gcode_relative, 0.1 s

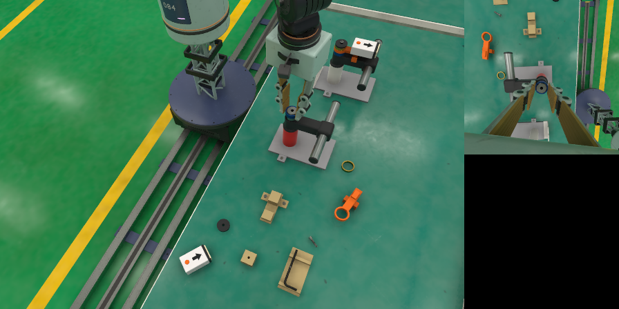R 514 622 172, 0 0 -100, -18 -98 0, 35. Camera 1100 797 922, -44 -30 -85, -43 90 -9

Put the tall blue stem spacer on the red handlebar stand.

G91 G1 X0.0 Y-0.1 Z-2.6 A0.0 B0.0 C0.0 S30.8
